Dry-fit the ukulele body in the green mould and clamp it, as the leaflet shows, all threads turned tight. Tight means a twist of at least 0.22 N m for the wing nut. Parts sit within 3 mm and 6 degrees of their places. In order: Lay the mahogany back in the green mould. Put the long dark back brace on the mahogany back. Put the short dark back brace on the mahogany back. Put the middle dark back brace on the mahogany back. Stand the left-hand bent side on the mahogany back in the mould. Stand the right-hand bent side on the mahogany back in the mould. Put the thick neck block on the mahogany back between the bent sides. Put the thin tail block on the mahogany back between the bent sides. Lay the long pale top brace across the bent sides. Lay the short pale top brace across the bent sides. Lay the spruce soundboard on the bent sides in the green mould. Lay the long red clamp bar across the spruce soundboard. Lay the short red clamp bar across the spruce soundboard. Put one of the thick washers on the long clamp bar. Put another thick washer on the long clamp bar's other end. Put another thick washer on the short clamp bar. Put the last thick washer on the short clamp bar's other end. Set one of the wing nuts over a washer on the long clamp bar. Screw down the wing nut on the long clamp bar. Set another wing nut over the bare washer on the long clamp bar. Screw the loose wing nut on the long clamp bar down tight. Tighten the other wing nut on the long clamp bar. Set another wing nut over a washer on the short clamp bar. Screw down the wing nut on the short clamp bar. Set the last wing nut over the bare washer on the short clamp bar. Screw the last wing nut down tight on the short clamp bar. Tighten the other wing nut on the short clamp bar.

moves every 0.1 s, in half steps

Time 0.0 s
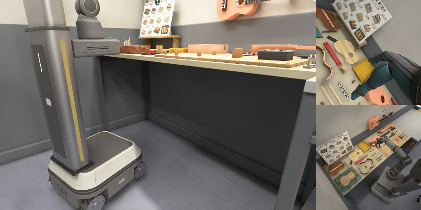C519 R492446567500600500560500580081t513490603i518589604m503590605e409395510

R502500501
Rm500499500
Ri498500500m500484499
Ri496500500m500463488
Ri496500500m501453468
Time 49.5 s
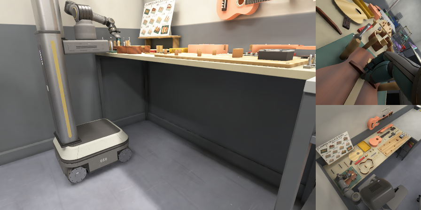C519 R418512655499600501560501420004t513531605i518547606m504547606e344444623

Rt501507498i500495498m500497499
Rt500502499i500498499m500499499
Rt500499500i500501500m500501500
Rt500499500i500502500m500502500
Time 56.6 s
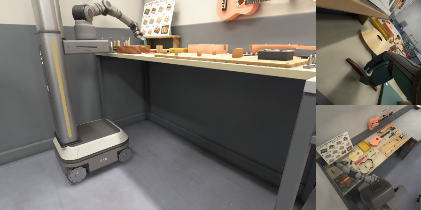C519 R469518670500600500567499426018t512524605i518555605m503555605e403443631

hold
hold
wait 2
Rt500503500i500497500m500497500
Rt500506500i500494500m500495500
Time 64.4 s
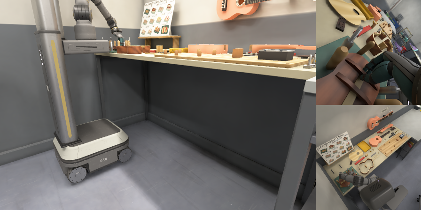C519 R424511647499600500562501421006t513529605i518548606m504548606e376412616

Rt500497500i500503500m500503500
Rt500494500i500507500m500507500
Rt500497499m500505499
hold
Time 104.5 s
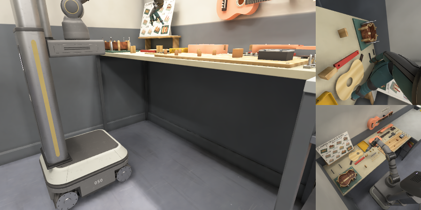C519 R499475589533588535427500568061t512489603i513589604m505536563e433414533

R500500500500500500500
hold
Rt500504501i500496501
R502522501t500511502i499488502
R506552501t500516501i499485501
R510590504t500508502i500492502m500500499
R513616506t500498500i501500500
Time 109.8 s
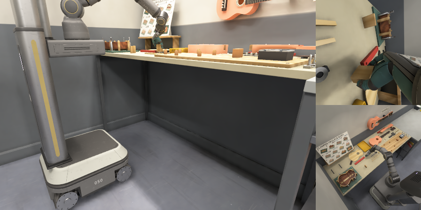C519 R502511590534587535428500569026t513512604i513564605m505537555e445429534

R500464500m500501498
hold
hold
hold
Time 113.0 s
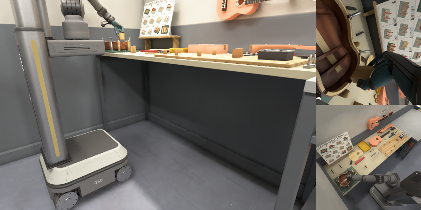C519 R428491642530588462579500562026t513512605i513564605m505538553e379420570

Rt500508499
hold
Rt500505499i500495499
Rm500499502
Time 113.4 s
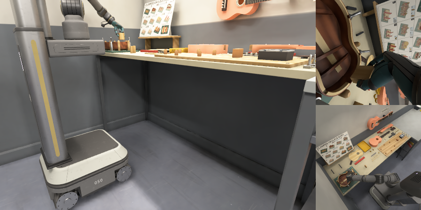C519 R428491642530588462579500562027t513512605i513564605m505538553e379420570

hold
R504498498t500507499
Ri501493499
Rt500509500i501492499
Ri501491499m500501499
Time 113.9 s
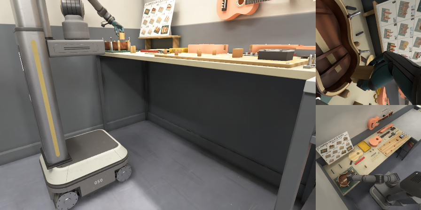C519 R428490642530588462579500562026t513512604i513564605m505537555e379420570

hold
hold
R501510498
R501522498502500501500
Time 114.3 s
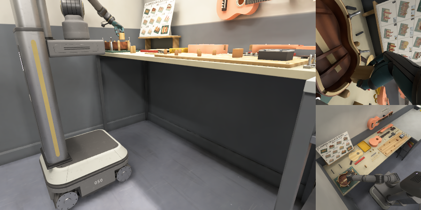C519 R428491642530588462579500562026t513512605i513564605m505538554e379420570

R503540499t500505499i500495499e511508509
R503550499m500499501e518512513
R503556499t500506499i500494499e519516514
R503554499t501507499i501493499
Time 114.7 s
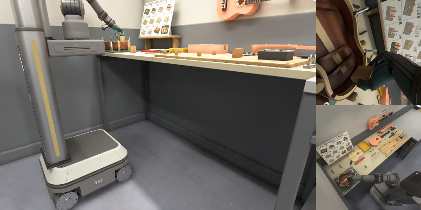C519 R428498642530588463579500562026t513512605i512564605m505537555e381421572

R505544496t501509499i501492499
R508534491m500501499
R506524490t500508499
R506516490
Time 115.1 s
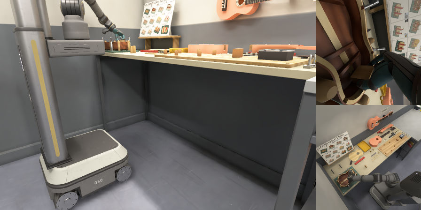C519 R429505641530588463579500562026t513512604i513564605m505538554e382424573

R506510494
R505508496
R504508498
R501508498
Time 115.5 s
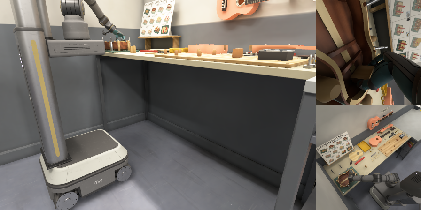C519 R429506640530588463579499562026t513512604i513564605m505538554e382424573

R501506498
hold
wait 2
Rt500506499i501494499m500500499
Rt500502500i500498500m500500499
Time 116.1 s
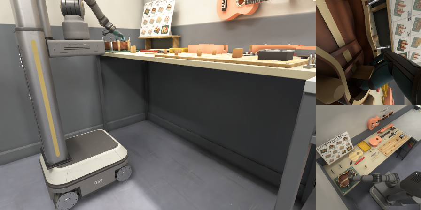C519 R429507640530588463579499562026t513512604i513564605m505538554e382424574

Rt500499500i500501500m500500501
Rt500499500i500501500m500500501
Rt500498500i500502500
Rt500498500i500502500
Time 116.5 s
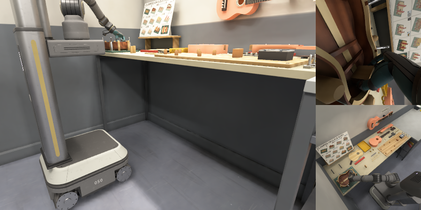C519 R429507640530588463579499562029t513510604i513566605m505538554e382424574

Rt500495500i500506500m500500501
Ri500506500m500499504
Rm500499506
Rm500499506
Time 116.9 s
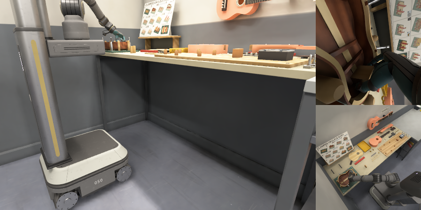C519 R429507640530588463579499562036t513506604i513572605m505537557e382424574

R500498500
R497488505m500500502
R494476510
R490464513
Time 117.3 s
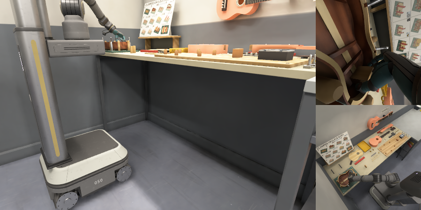C519 R429506641530588463579500562037t513505604i513573605m505536562e382424573

R490454513
R492436509
R496420507e501472479
R499416502e501472479
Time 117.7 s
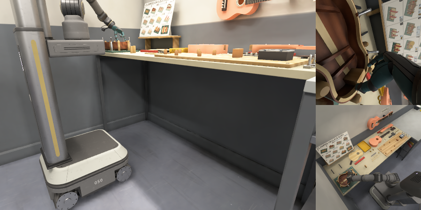C519 R427499643530588463579499562037t513505604i513573605m505537562e382421572

R500426500e501474479
R501450498e501484487
hold
R503490499
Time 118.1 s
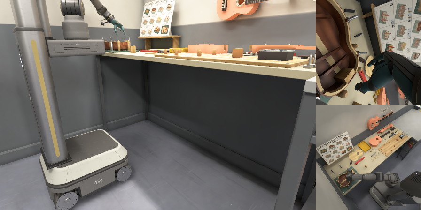C519 R427487643530588463578499562037t513505604i513573605m505537562e382418569

hold
hold
hold
R527502484509498508500t499502500i500497500
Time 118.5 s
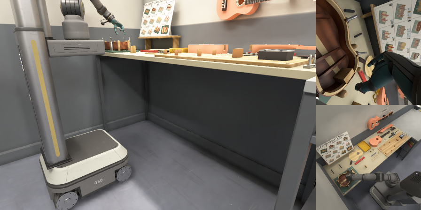C519 R427487643530588463578499562037t513505604i513572605m505537562e382418569

R554508465518496516500t500508500i501492500m500500499
R587514443527496524500t500503500i500497500m500500501
R604518430535496531500t499500500i500502500
R614520422538496533500t500498500m500500501
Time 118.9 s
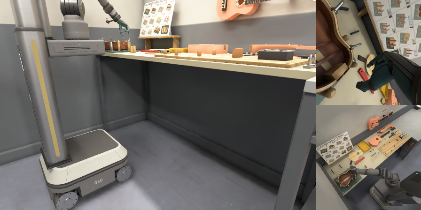C519 R440490635518596478577500564032t513509604i513570605m505536563e388410562

R616522419540494534500
R614522422538494533500
R609520426538496533500
R599516434533496530500
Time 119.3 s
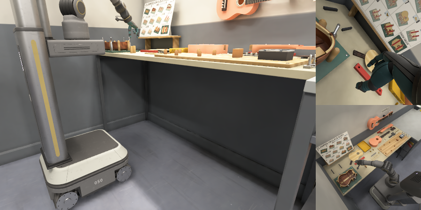C519 R457494623500600499575501566033t513508604i513571605m505536563e401404551

R591514441529498525500
R582512447527498521500
R580514446526498523500
R583514445527498524500
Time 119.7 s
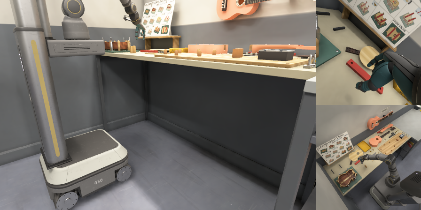C519 R468497616489599511574501567033t513508604i513571605m505536563e418405539

R591512444531496526500
R600514437533496530500
R610514432537496532500
R608510432535498531500
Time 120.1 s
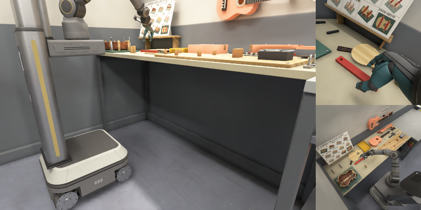C519 R483501606470591528571502570033t513508604i513571605m505536563e441420517

R596506439532500524500
R568506455522502518500
R537506474
hold
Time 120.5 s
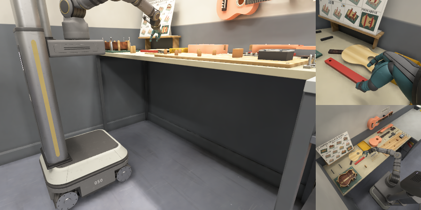C519 R494501599462584538571500570033t513508604i513571605m505536563e449443500

R504502498502500501500
R500500500
hold
hold
B498501500
